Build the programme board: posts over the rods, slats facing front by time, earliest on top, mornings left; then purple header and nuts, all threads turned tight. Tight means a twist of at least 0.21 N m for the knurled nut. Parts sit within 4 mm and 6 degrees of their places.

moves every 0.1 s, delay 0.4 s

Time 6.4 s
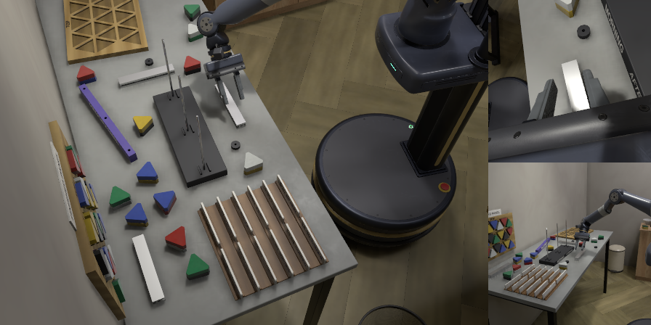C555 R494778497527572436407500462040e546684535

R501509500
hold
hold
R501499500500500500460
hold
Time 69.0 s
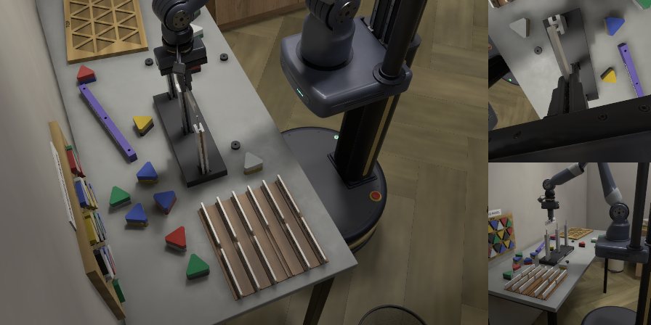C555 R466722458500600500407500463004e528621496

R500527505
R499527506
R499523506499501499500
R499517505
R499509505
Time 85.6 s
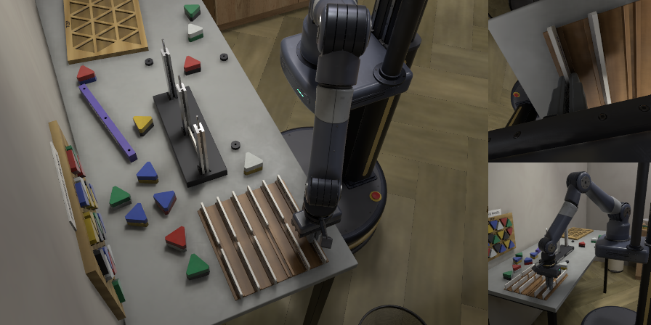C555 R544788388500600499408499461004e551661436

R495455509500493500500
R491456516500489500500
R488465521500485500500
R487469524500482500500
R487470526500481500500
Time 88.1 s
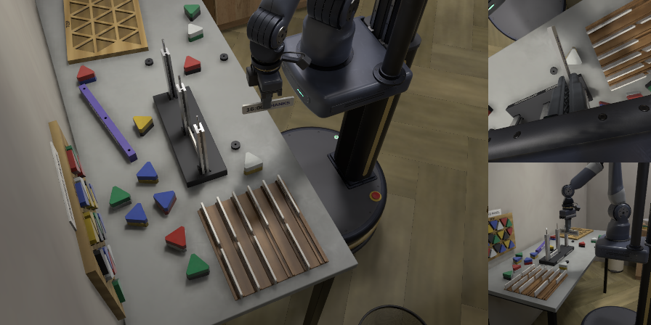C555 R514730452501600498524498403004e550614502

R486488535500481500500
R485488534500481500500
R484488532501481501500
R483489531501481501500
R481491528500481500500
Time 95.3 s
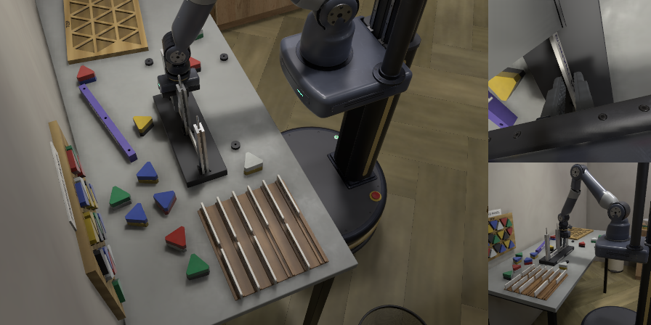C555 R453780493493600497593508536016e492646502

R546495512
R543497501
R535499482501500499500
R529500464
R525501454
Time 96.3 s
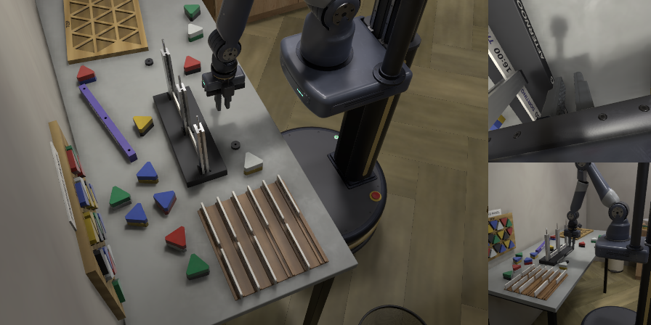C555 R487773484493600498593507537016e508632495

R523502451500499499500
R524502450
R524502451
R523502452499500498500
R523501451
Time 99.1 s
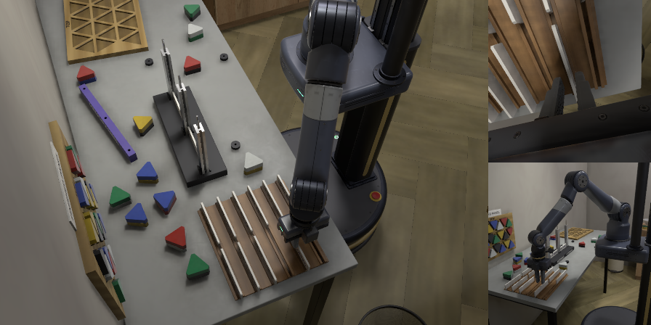C555 R535780381500600500592500539019e546659438

R499519501
R500517501
R500510501
R500503501
hold
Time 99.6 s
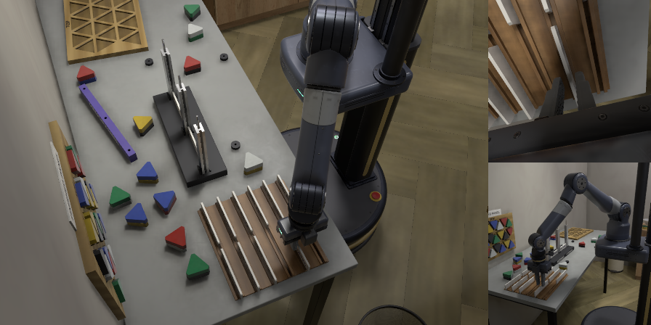C555 R534785381500600500592500539019e546662437

R500499501500500500481
hold
hold
hold
hold
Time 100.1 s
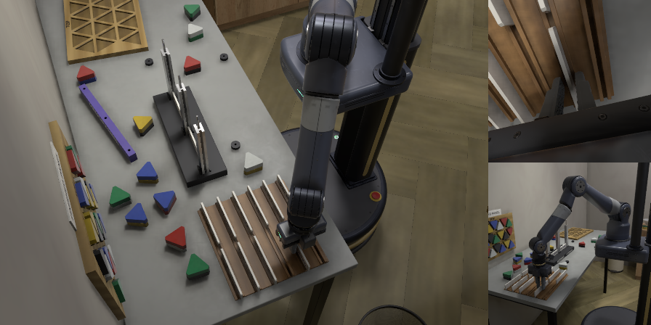C555 R534789381500600499592500539019e545665435

hold
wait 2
R500488501
R501474501500501500500
R501461505500503500500
R501454511500506500500
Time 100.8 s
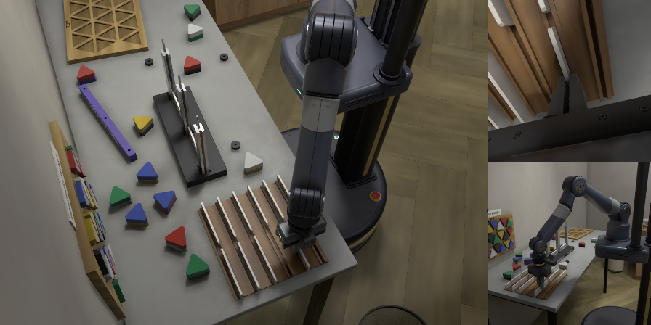C555 R534788381500600499592500539004e545665435

R502457519500512500500
R503464525500516500500
R504469527501518500500
R503469528501519500500
R503469529501520500500
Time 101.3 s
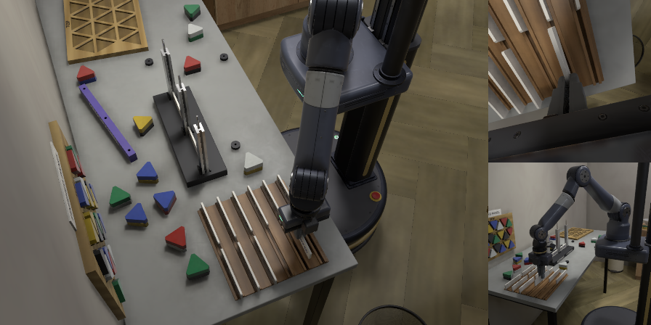C555 R535771384500600499595501532004e546654441

R502470529500520500500
R500473528500519500500
R498474528501519500500
R496477526501518500500
R494478525500519500500
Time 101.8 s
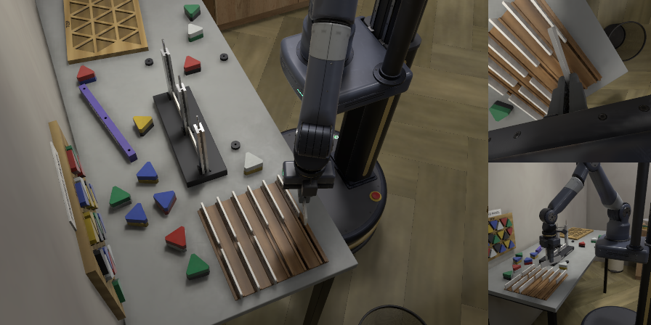C555 R537754399500600499600500498004e549636456

R491480525500519500500
R489483525500519500500
R488485524500519500500
R486486523501519500500
R485488522501519500500
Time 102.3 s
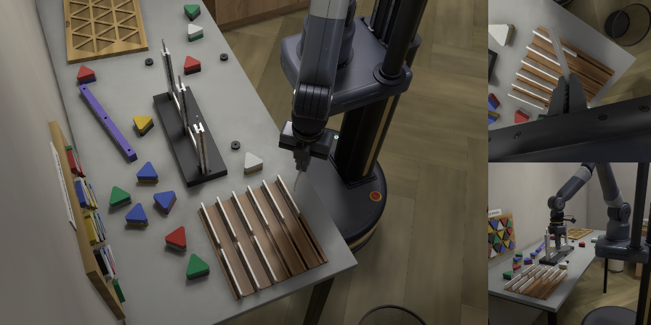C555 R535741413499600499593500462004e550625471

R484488522500519500500
R484488522500519500500
R485488523500519500500
R484489522500518500500
R484490521501518500500
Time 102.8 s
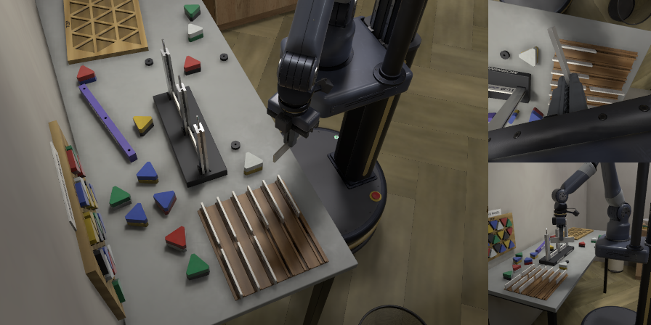C555 R528734425500600500573500432004e549619483

R483490519501519500500
R482491518500519500500
R482492518500519500500
R482493516500519500500
R481494515500519500500
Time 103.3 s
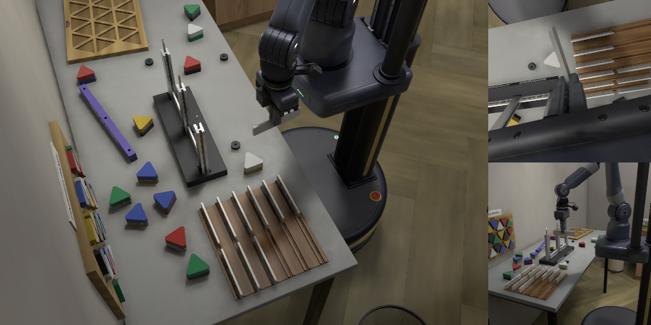C555 R519728437500600500544500410004e549616494

R480495513500519501500
R479495512501519501500
R480496511501519500500
R479498510500519500500
R479498508500519500500
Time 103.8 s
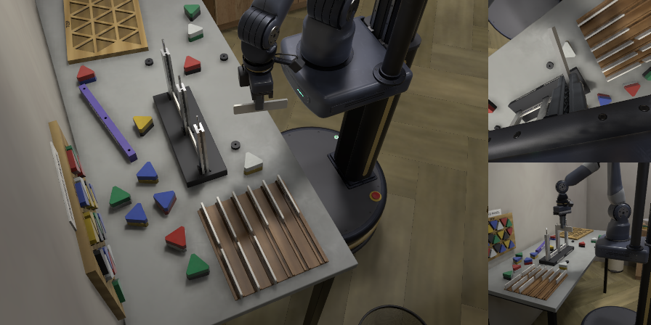C555 R509724445500600500509500400004e549615499

R479499507500519500500
R477499507500519500500
R477499507500519500500
R478499507500519501500
R478500507500519501500
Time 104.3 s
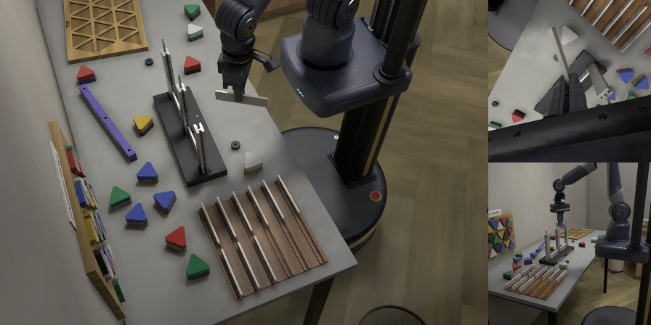C555 R498723450501600500473500404004e545615500

R478500507500519500500
R478499507500519500500
R479499507500518500500
R479499507500519500500
R478500507500519500500
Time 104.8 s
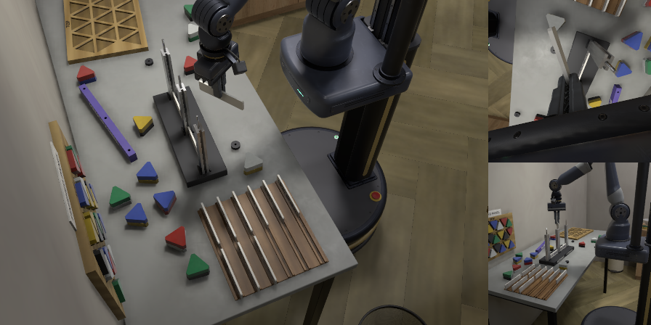C555 R485723454500600500441500419004e540616499

R478500506501518501500
R479499506501518500500
R483499506500515500500
R488500504500511501500
R494499503500506501500
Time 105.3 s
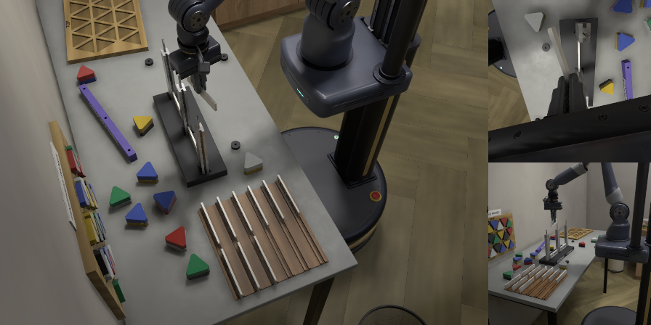C555 R473723458501600500416500445004e533619497

R498499501
hold
hold
R501499501
hold
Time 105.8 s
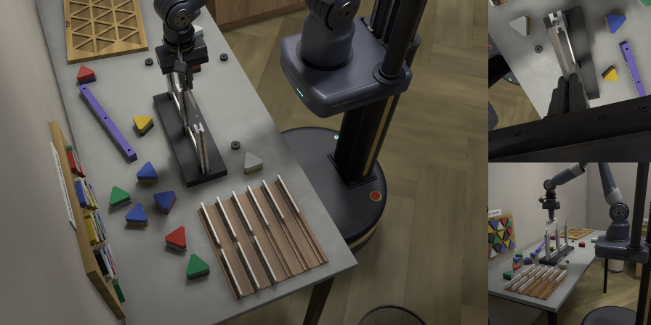C555 R466723460500600500407500464004e528620497

hold
R501499501
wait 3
R499509504
R497520506
R498527505
R500529503
R500524501
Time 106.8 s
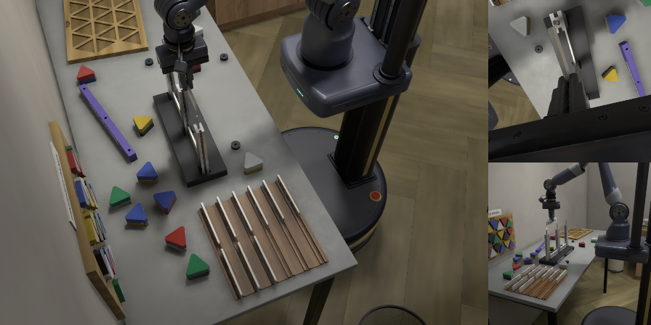C555 R467723459500600500407500464004e529620497

R500518501
R501518501500500500500
R501523501501500499500
R501536501501500497500
R501546500502500496500
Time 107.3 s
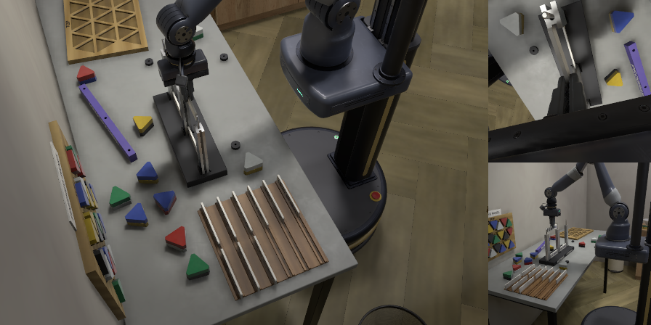C555 R466736461500600500407500463004e522624494

R501551501502500496500
R501549501
R501542502
R501534501500500499500
R501523501
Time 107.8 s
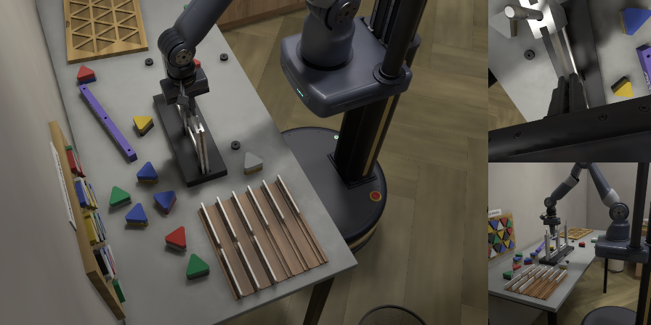C555 R466753461504600502407504464004e512631488

R501514501
R501506501
hold
R502500501
hold
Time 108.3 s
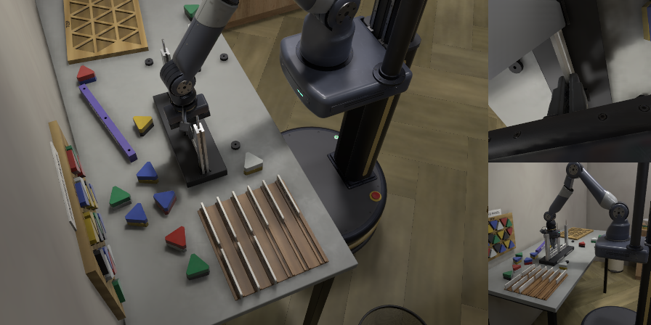C555 R466774461506600503407507464004e501644482

R501500501500500500512
hold
R501499501
hold
hold
hold
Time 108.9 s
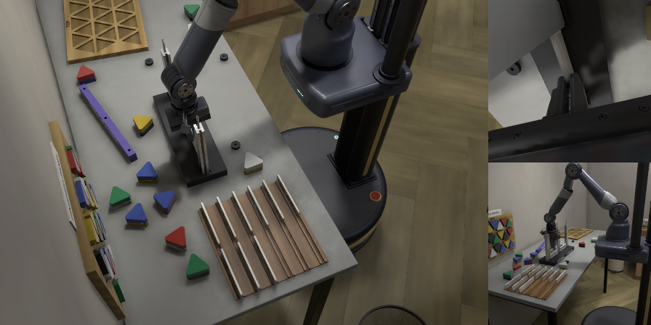C555 R466775461506600503407506464010e500645481

R500497501
R500489501
R500478500
R501464500
R502456501
R506460503
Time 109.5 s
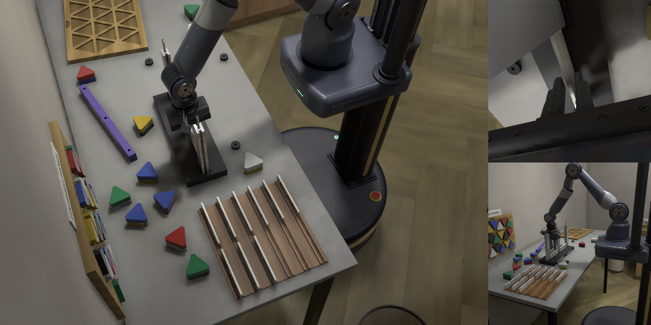C555 R466775461506600503407507464016e500644481

R512470506
R525482511
R538491516
R546495517
R546498513
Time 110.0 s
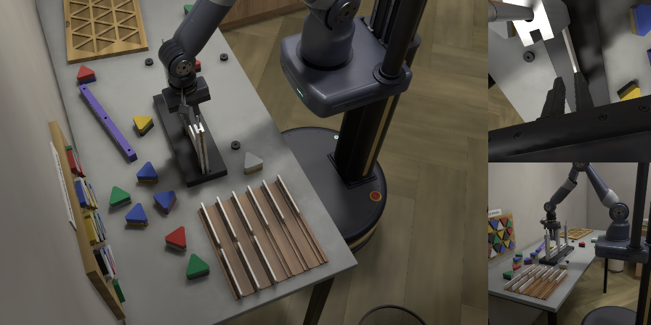C555 R467756461506600503407506464016e510634487

R542504500
R538510485
R534515472499499501500
R532518466499499501503
R532519463499500501500
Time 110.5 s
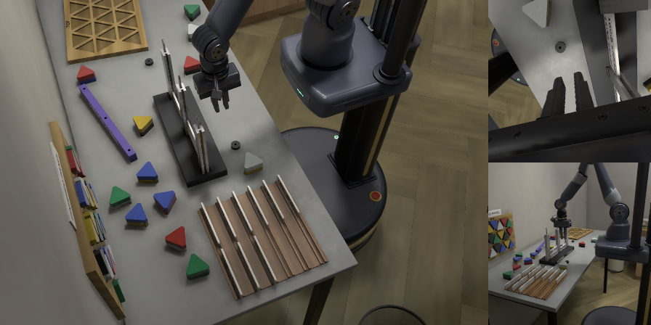C555 R488752468505600503407506464016e523624492

R531519463499500501500
R531519463499499501500
R530519463499499501500
R531520463499500501500
R531519463498500501500
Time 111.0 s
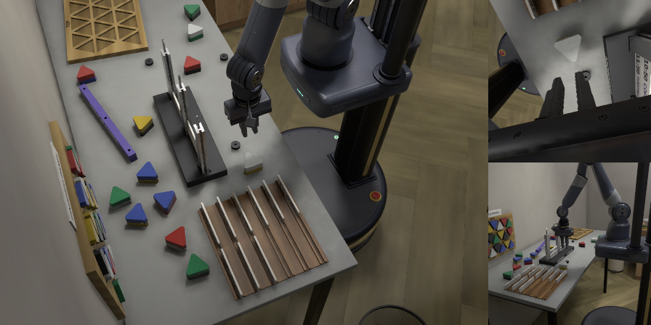C555 R507761451503600502407504463019e528626480

R530518464
R526517468499499501500
R519518477
R510517489
R503510496
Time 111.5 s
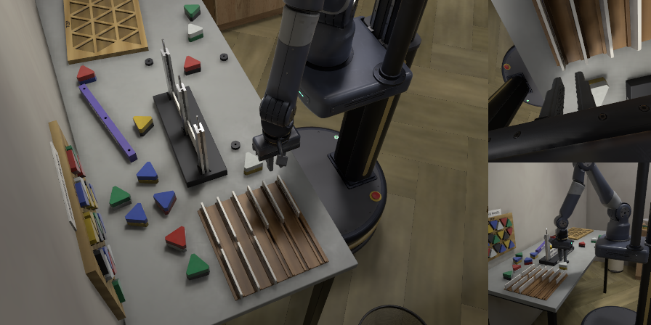C555 R523772430501600501408501462019e535635462

R501503499499500500500
hold
hold
hold
hold
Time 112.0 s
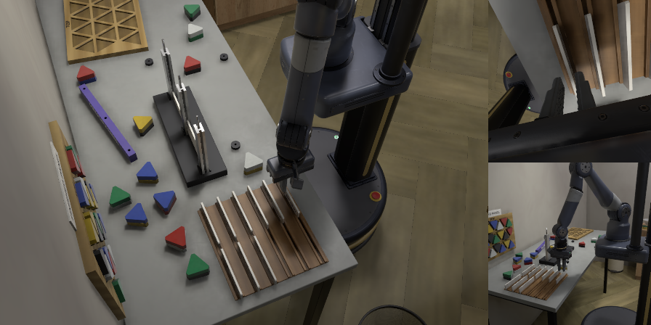C555 R530780421500600500408500461019e540643451

R499499501
R498499501
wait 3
R501509501
R501518501
R501521501499500501500
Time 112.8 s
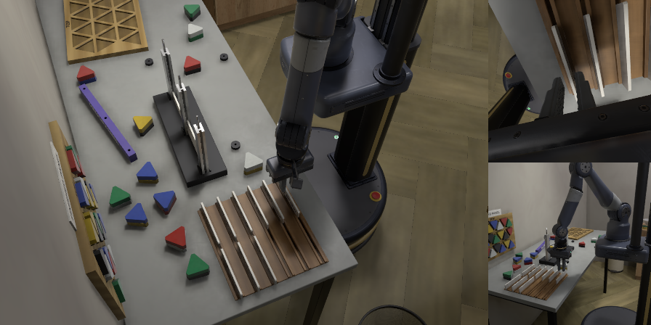C555 R530780421500600500408500461019e540643451

R500518501
R500511502
hold
hold
R500499501500500500481
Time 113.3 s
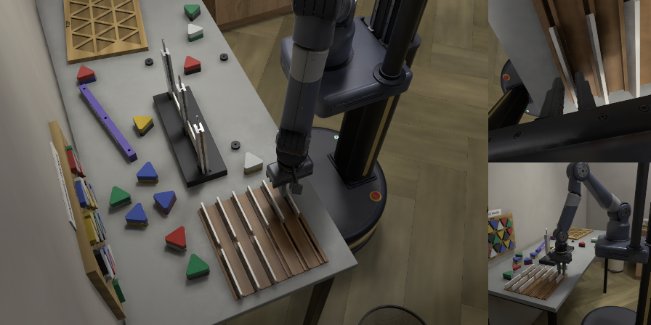C555 R530787421499600499408499461019e539647448

hold
hold
hold
hold
hold
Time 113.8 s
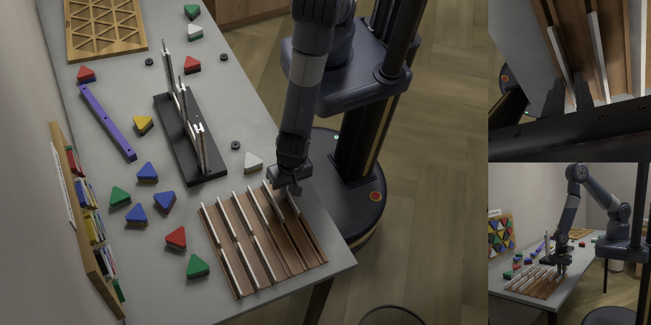C555 R530789421499600499408499461012e538650446

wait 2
R500488501
R500475501
R498461503500497500500
R494455507500494499500
R489457512500489499500
R485464516500484500500
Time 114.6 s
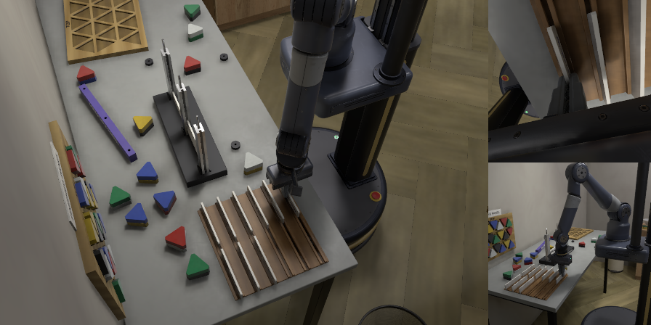C555 R530787421499600499408499461004e539648447

R483468518500481500500
R482469519500481500500
R482469520500481500500
R483470519500481500500
R483471519500481500500
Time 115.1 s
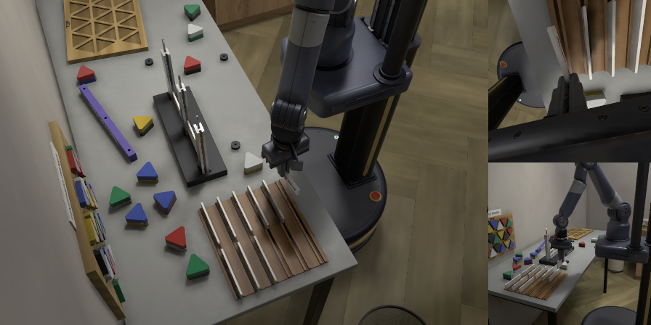C555 R526766426500600499415499447004e540633463

R482471519500481500500
R482473518500481500500
R482475518500481501500
R482476518500481501500
R482477518500482500500
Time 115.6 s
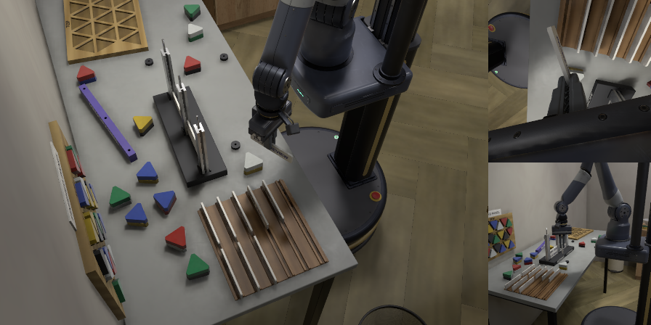C555 R516750436500600499439499420004e540623480

R481478517501481500500
R481479517501481500500
R482481517500481500500
R482482517500481500500
R482483516500481500500
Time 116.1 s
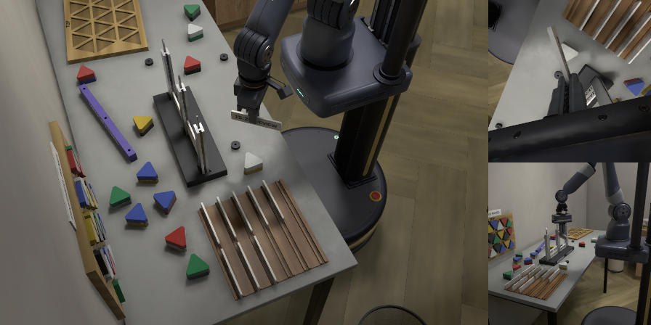C555 R506736446500600499471499404004e542617493

R482483516500481501500
R482483517500481501500
R482483517500481500500
R481483517500481500500
R481484516500481500500
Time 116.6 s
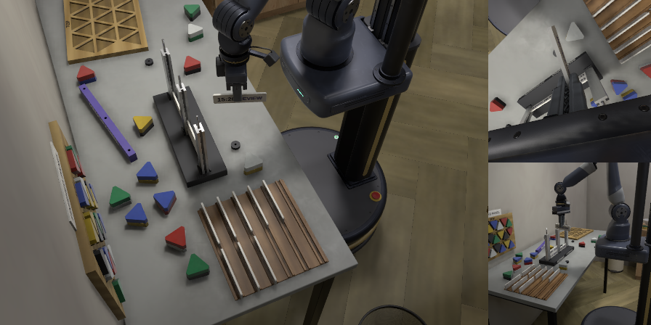C555 R496726455501600499506499400004e544615501

R482485516500481500500
R483486516500481500500
R483487516500481501500
R483490516500481501500
R483492515500481500500
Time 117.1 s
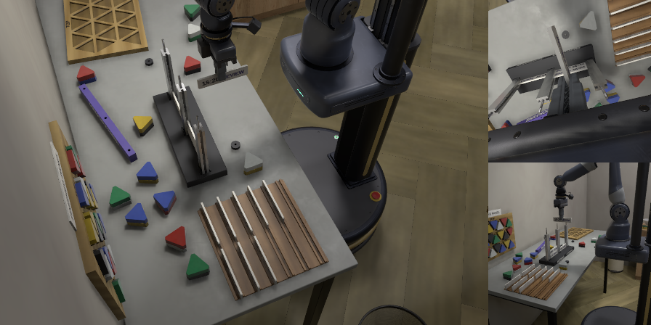C555 R486717464501600500541499409004e545614505

R483494515500481500500
R484497515500481500500
R485499515500481501500
R485501514500481501500
R485502514500482500500
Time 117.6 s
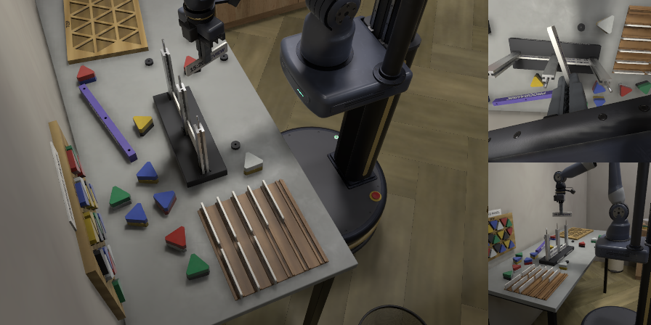C555 R477711472501600500570499429004e544614507

R486505514500482500500
R486507514500481500500
R486508513500481501500
R486510513500481501500
R487510514500481500500
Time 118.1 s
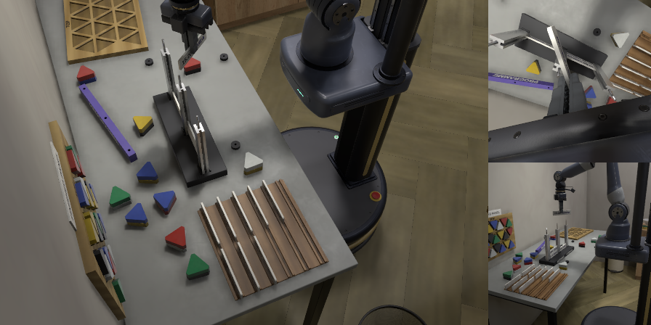C555 R469710480501600500591499458004e539615508

R487510514500481500500
R487510513499481501500
R487511513499481501500
R487511513500481500500
R488510512500483500500
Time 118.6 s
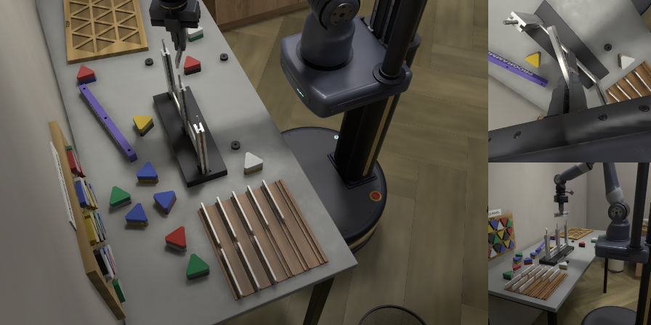C555 R461715487501600500600499492004e532617508

R490507510500486501500
R493505508500489501500
R497502504
hold
R501500501500500500500
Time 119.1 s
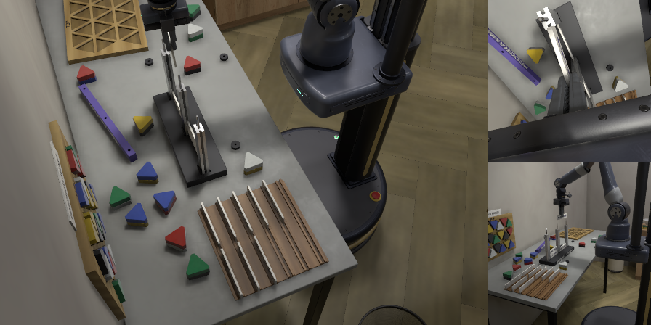C555 R454721494501600500596499527004e525620509

R501500501
R501501500
R503508496
R505517494
R504526496
R502530499500500501500
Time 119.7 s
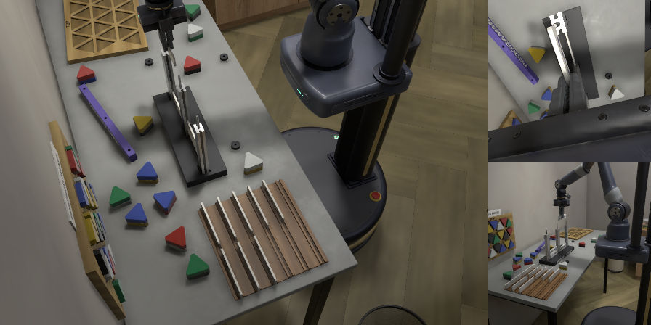C555 R452723496500600500593500537004e523621509

R501525500
R501517501
R500517501500500501500
R500523501500500502500
R501536501499500503500
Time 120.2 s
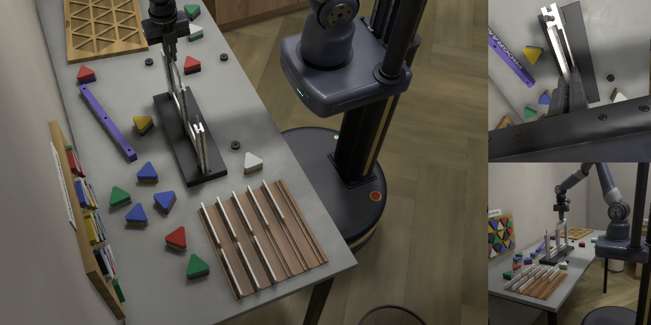C555 R453734494500600500593500537004e518623507

R501547500498500504500
R501551501498500504500
R501549501499500503500
R501542501
R501533501
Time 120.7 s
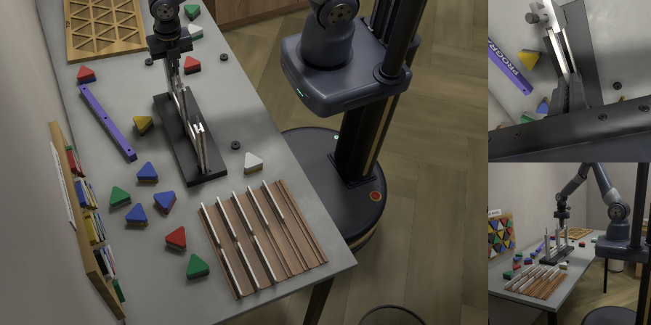C555 R453747494497600499593503537004e512627506

R501523501
R502515501
R502507501
hold
hold
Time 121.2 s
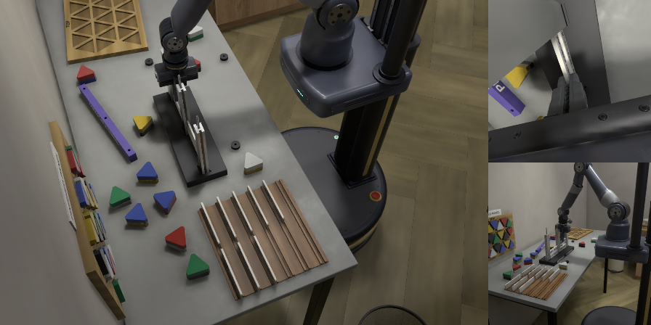C555 R453772494493600497593508536004e497639503

R501499501500500500500
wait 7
R501500501500500500512
hold
hold
R501499500
hold
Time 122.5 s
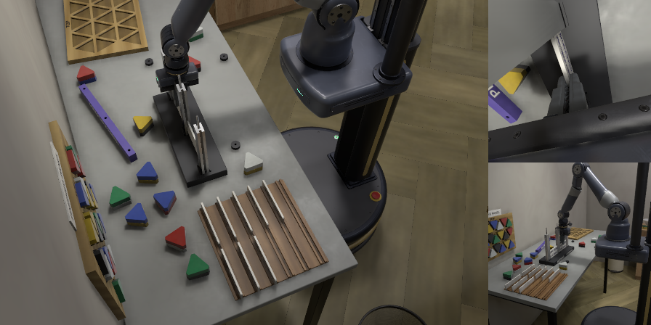C555 R453776494493600498593508536004e495642503

hold
R500496500
R500487501
R503478502
R512478505
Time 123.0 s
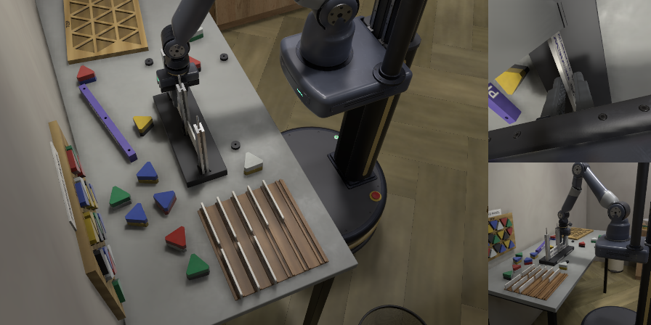C555 R453776494493600498593508536016e495642502

R523482509
R536488515
R546493517
R548497511
R541499499
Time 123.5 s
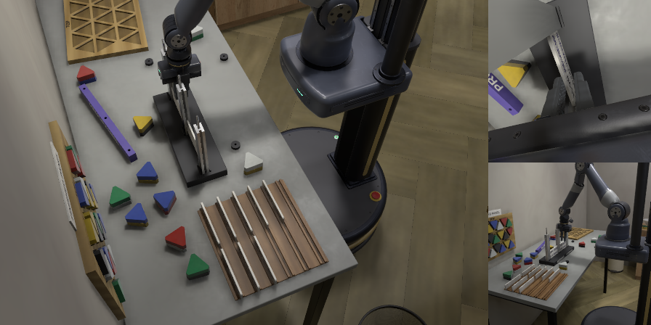C555 R456768495493600498593508536016e500636504

R533502479
R528506462
R524508453
R521507450500500499503
R519507449
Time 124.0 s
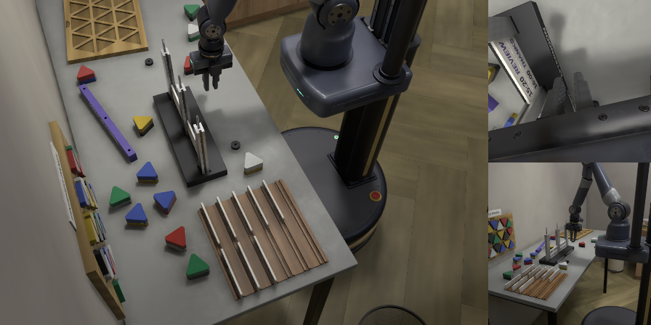C555 R479765498492600497593508536016e511628506

R517507448500499499500
R515507448
R514506446500500499500
R514506446500500498500
R513506446
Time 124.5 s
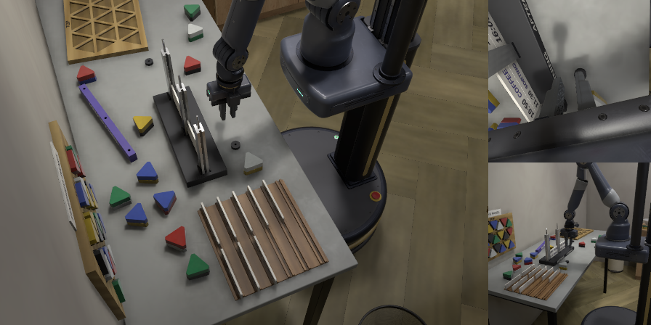C555 R490769472493600498593507537019e515630488

R511507446499499498500
R508506446500499498500
R505506447500499498500
R504505446500499498500
R503505447500499498500
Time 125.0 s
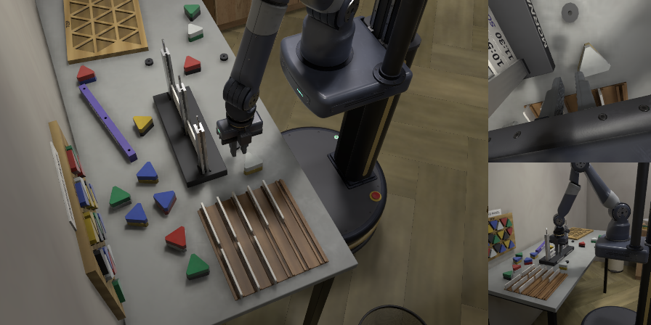C555 R498773442495600499593505537019e521636470

R502506454500499498500
R500510470500500498500
R500512484
R500507494
hold
